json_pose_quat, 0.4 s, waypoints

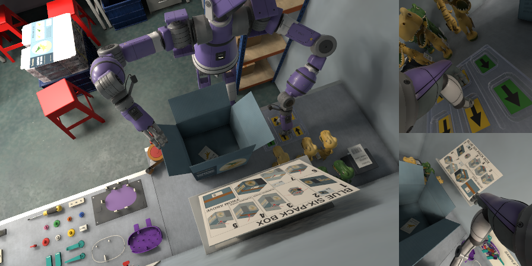R 468 -372 1315, 17 0 -99, 81 57 14, 96, tips 15 -36 106, 21 130 107, 4 130 109, -13 131 104. L 413 275 822, -14 -2 -99, -98 -13 14, 42, tips 15 -18 124, 21 -75 125, 4 -75 125, -13 -76 122. Base. Camera 808 -194 2097, -35 0 -94, 20 98 -8
{"right": {"position": [0.468, -0.372, 1.315], "rotation": [0.076, 0.460, 0.884, 0.040], "gripper": 0.096, "thumb": [0.015, -0.036, 0.106], "index": [0.021, 0.130, 0.107], "middle": [0.004, 0.130, 0.109], "ring": [-0.013, 0.131, 0.104]}, "left": {"position": [0.413, 0.275, 0.822], "rotation": [0.052, 0.750, -0.658, -0.045], "gripper": 0.042, "thumb": [0.015, -0.018, 0.124], "index": [0.021, -0.075, 0.125], "middle": [0.004, -0.075, 0.125], "ring": [-0.013, -0.076, 0.122]}, "base": [0.000, 0.000, 0.000]}

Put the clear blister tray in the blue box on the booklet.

{"right": {"thumb": [0.015, -0.036, 0.107], "middle": [0.003, 0.130, 0.108]}, "left": {"gripper": 0.029, "thumb": [0.015, -0.025, 0.124], "index": [0.021, -0.068, 0.125], "middle": [0.004, -0.067, 0.125], "ring": [-0.013, -0.069, 0.122]}}
